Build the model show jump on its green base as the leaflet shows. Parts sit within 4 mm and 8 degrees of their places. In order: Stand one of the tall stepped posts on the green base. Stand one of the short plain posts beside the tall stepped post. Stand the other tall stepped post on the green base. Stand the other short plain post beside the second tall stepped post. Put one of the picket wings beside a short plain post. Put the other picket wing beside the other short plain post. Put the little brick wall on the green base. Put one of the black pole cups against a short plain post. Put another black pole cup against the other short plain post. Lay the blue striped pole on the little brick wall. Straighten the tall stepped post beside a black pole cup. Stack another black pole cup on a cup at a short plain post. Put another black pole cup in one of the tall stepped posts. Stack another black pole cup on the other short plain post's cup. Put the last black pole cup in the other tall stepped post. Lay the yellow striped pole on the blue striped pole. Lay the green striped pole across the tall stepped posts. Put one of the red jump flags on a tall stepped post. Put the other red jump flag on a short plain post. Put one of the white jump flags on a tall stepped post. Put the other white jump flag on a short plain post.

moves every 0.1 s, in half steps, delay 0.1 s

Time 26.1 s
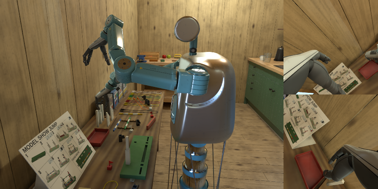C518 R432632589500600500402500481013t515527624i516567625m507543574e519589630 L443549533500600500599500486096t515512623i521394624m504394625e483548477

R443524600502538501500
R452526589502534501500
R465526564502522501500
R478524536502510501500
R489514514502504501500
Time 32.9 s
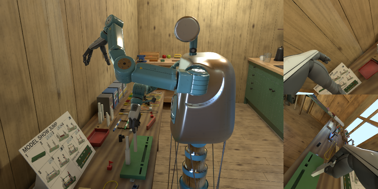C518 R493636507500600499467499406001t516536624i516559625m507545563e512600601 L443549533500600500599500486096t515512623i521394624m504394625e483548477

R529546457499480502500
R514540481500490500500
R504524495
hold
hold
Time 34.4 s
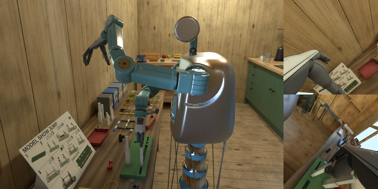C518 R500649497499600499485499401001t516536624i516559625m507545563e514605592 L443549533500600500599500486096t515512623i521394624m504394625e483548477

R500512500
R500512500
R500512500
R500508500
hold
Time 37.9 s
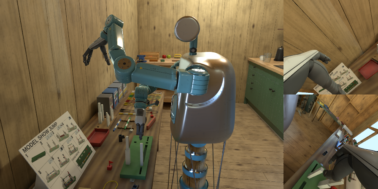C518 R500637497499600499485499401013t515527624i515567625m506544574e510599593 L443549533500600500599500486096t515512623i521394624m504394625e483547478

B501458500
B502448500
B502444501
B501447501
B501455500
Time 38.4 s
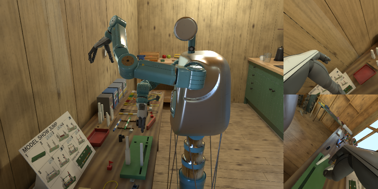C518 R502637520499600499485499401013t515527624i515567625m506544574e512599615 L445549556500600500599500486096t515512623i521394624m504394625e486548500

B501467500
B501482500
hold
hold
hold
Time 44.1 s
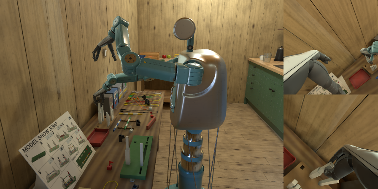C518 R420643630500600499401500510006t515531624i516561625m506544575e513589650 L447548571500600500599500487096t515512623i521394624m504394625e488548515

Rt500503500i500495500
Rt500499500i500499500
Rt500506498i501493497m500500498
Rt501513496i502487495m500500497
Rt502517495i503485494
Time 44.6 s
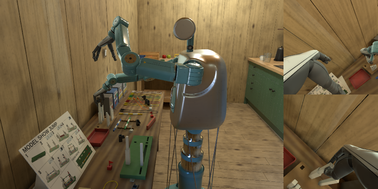C518 R419643630500600499401500510003t515532624i516557625m506544574e513589650 L447549571500600500599500487096t515512623i521394624m504394625e488548515

R500494500t502516495m500500497
R500484500t502516494i503485494m500500497
R500470500t502516495m500500497
R500462500m500500497
R500460500m500500497
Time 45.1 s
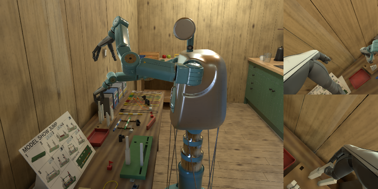C518 R420639630500600499401500510002t515534624i517557625m506544569e513588651 L447549571500600500599500487096t515512623i521394624m504394625e488548515

R500466500
R500480500m500500497
R500492500
Rm500500497
hold
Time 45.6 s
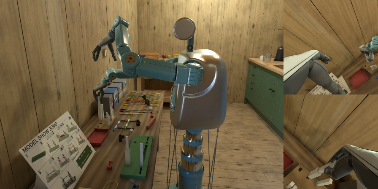C518 R420633630500600499401500510002t515534624i517557625m506544565e513586652 L447549571500600500599500487096t515512623i521394624m504394625e488548515

hold
R503486490500496500500m500501499
R506472475500492500500
R514470448500482500500
R520476423500470500500
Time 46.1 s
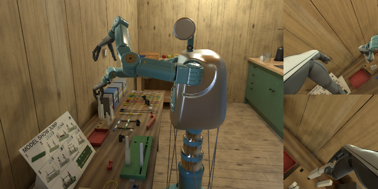C518 R420629627500600500400500506002t515534624i517557625m506545563e512585653 L447549571500600500599500487096t515512623i521394624m504394625e488548515

R525486406500464500500
R527492400500462500500e493500482
R528498399500460500500t503516494i501485494
R529498397500460500500
R537500400500462500500
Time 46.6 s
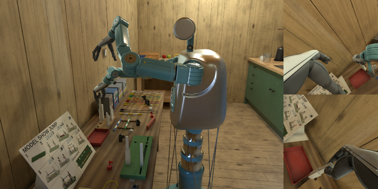C518 R427627602500600500404500472002t516534624i516557625m506545563e511585649 L447548571500600500599500487096t515512623i521394624m504394625e488547515

R543498405500462500500
R554500413500462500500
R564500418500462500500
R572500426500462500500
R579498434500462500500e506510505
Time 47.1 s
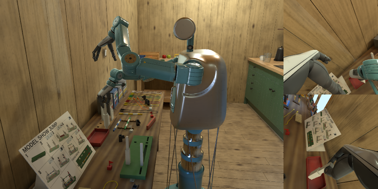C518 R441626578499600501419500441002t516534624i516557625m506545563e511588644 L447549571500600500599500487096t515512623i521394624m504394625e488547515

R587500443498462499500e508510513
R593500452498460499500
R596500462500460500500
R598500466500462500500
R599506467498462499500
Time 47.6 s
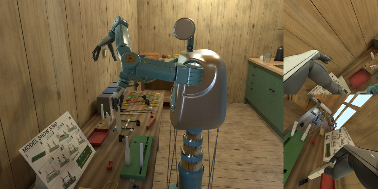C518 R465626564498600500445499417002t516534624i516557625m506545563e513592646 L447549571500600500599500487096t515512623i521394624m504394625e488548515

R597514467500462497500
R586528472501462498500
R572544476500466500500
R546546485500478500500
R520540493498488499500
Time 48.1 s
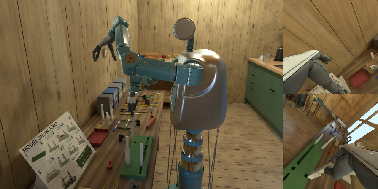C518 R488633557498600499474499403002t516534624i516557625m506545563e516597647 L447549571500600500599500487096t515512623i521394624m504394625e488548515

R507524498
hold
hold
hold
R497500500501494498500
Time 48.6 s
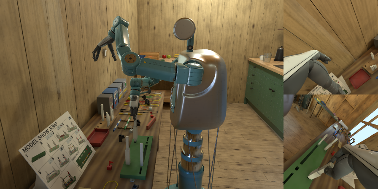C518 R489637556499600499478498403002t516534624i516557625m506545563e518600647 L447548571500600500599500487096t515512623i521394624m504394625e488548515

R496502499501482498500
R496504499500480500500
R498506499500488500500
R500508500
R500510500
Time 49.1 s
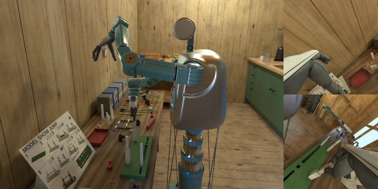C518 R489638556499600499489499401002t516534624i516557625m506545563e517599646 L447549571500600500599500487096t515512623i521394624m504394625e488548515

R500512500
R500512500
R500500500
hold
hold
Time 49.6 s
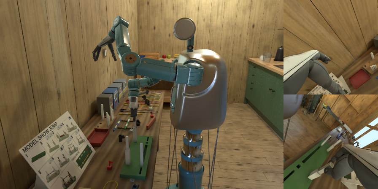C518 R489639556499600499489499401002t516534624i516557625m506545563e517600646 L447549571500600500599500487096t515512623i521394624m504394625e488548515

hold
hold
hold
R500494500
R500490500
R500490500t501515495
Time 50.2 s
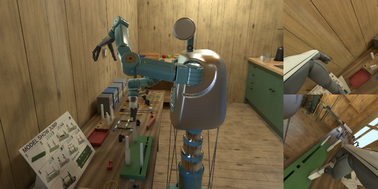C518 R489639556500600499488499401002t516534624i516557625m506545563e517599646 L447549571500600500599500487096t515512623i521394624m504394625e488548515

hold
hold
hold
hold
R499502502496498499500
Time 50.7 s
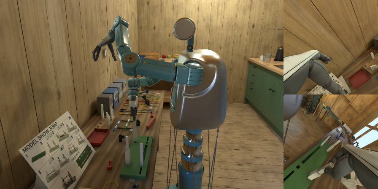C518 R489638556499600499488499401002t516534624i516557625m506545563e517599646 L447548571500600500599500487096t515512623i521394624m504394625e488548515

R500504503
R500504503
R500506500
R501510498
R501512498
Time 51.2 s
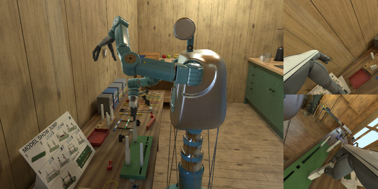C518 R489639557500600497489497401002t516534624i516557625m506545563e518600647 L447548571500600500599500487096t515512623i521394624m504394625e488548515

R500512500
R500500500
hold
hold
hold
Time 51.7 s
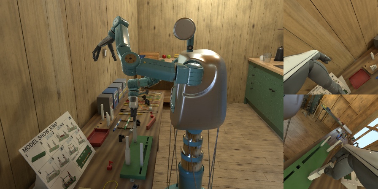C518 R489639556500600497489497401002t516534624i516557625m506545563e518600647 L447549571500600500599500487096t515512623i521394624m504394625e488548515

hold
hold
R499494502
R499490502
R500490500
hold
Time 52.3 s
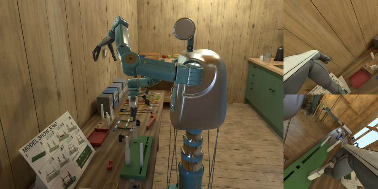C518 R489638557500600497489497401002t516534624i516557625m506545563e518600647 L447549571500600500599500487096t515512623i521394624m504394625e488548515

hold
hold
R500500500498500499500
R500500500497502500500
R500502500497502500500
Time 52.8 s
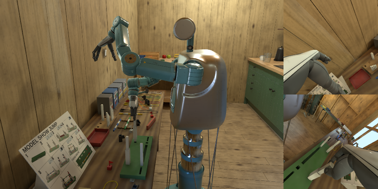C518 R489638556500600497489497401002t516534624i516557625m506545563e518599647 L447548571500600500599500487096t515512623i521394624m504394625e488548515

R500504500
R500508500
R502510501
R502512501
R500512500
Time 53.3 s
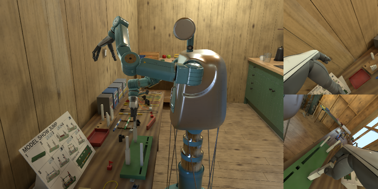C518 R489639556500600496489496401002t516534624i516557625m506545563e518600647 L447549571500600500599500487096t515512623i521394624m504394625e488548515

R500512500
R500512500
R500512500
R500510500
hold
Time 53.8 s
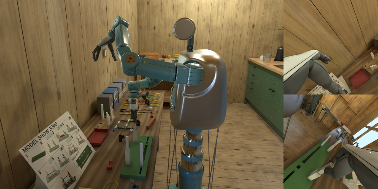C518 R489643556500600496489496401002t516534624i516557625m506545563e519602647 L447549571500600500599500487096t515512623i521394624m504394625e488548515

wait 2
Rt500509497i501492497
Rt500501500i500499500
Rt500499500i500501500
Rt500498500i500501500
Rt500498500i500502500
Rt501498500i500502500
Rt500495500i499507500m500500502
Rt500496500m500498507
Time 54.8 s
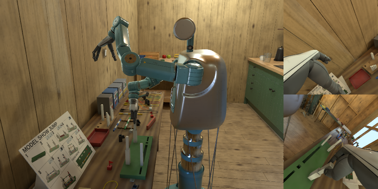C518 R489643556500600496489496401007t515531624i516560625m506545563e519602647 L447549571500600500599500487096t515512623i521394624m504394625e488548515

Rm500499505
Ri500502500m500498505
Rm500499504
hold
hold
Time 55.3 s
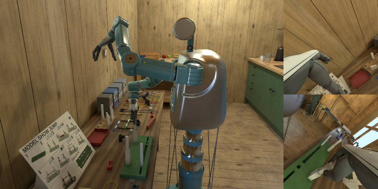C518 R489643556500600496489496401013t515527624i515567625m506543570e519602647 L447549571500600500599500487096t515512623i521394624m504394625e488548515

R500498500m500501502
R500490500
R500476500m500501502
R496456505
R490432513
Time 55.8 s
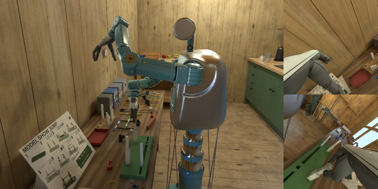C518 R489640556500600496489496401013t515527624i515567625m507543574e519601647 L447549571500600500599500487096t515512623i521394624m504394625e488548515

R474432535500510500500
R450456567500530500500
R431484593501546498500
R425502601501554498500
R422510602501556498500
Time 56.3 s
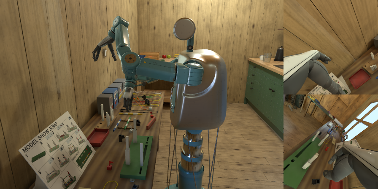C518 R477628572499600496465496406013t515527624i515567625m507543574e519595656 L447549571500600500599500487096t515512623i521394624m504394625e488548515

R423512600502554501500
R424512603503554500500
R424512603503556500500
R424514603501556498500
R423514600500556500500
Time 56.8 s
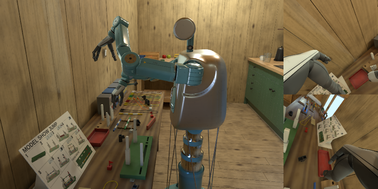C518 R457631599499600498424498435013t515527624i515567625m507543574e525594666 L447549571500600500599500487096t515512623i521394624m504394625e488548515

R423512600503554500500e500490507
R423512600503554500500e491486498
R422512602503556500500
R423512600501556498500
R426514597500554500500
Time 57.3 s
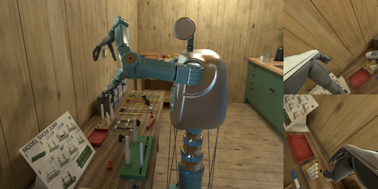C518 R436635626500600499402500481013t515527624i515567625m507543574e524592667 L447548571500600500599500487096t515512623i521394624m504394625e488547515

R432518589502550501500
R445522571503538500500
R463524547503520500500
R479518524502508501500
R491510508
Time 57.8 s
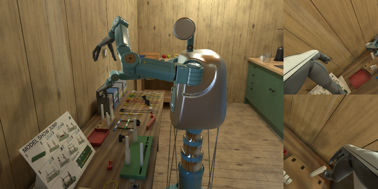C518 R422640645501600499401501514013t515527624i515567625m507543574e517589659 L447549571500600500599500487096t515512623i521394624m504394625e488547515

hold
hold
hold
hold
R501512498
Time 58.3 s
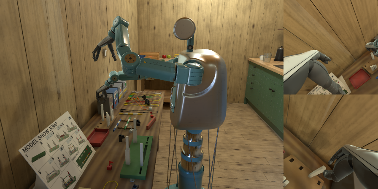C518 R422641646500600500401500514013t515527624i515567625m507543574e517589658 L447549571500600500599500487096t515512623i521394624m504394625e488547515

R501524496t500502500i500496499
R501538496500498500500t500500501i500499500
R500542497t500503500i500496499
R501538498t500499500i500501500
R500528500
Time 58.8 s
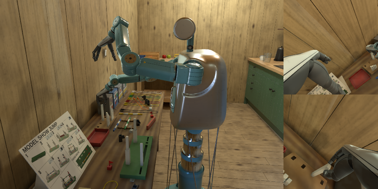C518 R422649645500600500401500513011t515528624i515564625m507543574e517591656 L447549571500600500599500487096t515512623i521394624m504394625e488547515

R500516500t500499500
hold
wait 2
Rt500505500i500497500
hold
Ri500497500
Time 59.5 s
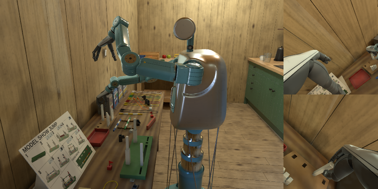C518 R422652645500600500401500513011t515528624i516565625m507544574e517593654 L447548571500600500599500487096t515512623i521394624m504394625e488547515

Rt500504500i500497500
Ri500497500
Rt500503500i500497500
Rt499504500i500496500
Rt500503499i500497499
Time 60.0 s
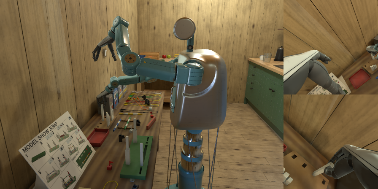C518 R422651645500600500401500513003t516534624i516561625m506544574e517593654 L447549571500600500599500487096t515512623i521394624m504394625e488547515

Rt501509497i502492497m500500498
Rt502515494i503486494m500500497
R500494500t502515494i503485494m500500497
R500484500i502485495m500500497
R500472500m500500497
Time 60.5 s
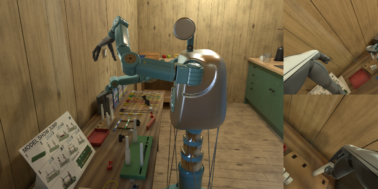C518 R422651645500600500401500513001t516536623i517559625m507544571e517593654 L447549571500600500599500487096t515512623i521394624m504394625e488548515

R501462498m500500497
R500460500m500500497
R500468500
R500480500m500500497
hold
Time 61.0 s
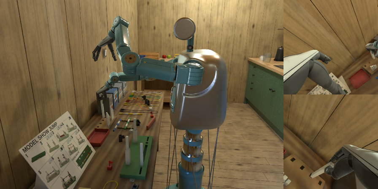C518 R422642645500600500401500513001t516536623i516559625m507544567e517590657 L447548571500600500599500487096t515512623i521394624m504394625e488547515

R500498500m500500497
hold
hold
R500482500500498500500m500501498
R500460500500494500500e500482517
R500434500502486501500e499470524
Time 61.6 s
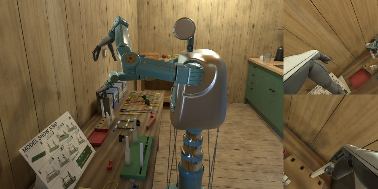C518 R422640645500600500401500513001t516536623i516559625m507544563e517590658 L447549571500600500599500487096t515512623i521394624m504394625e488548515

R502416497502478501500
R512402487499470502500
R527404473499468502500
R546428452500468500500
R562458434500468500500
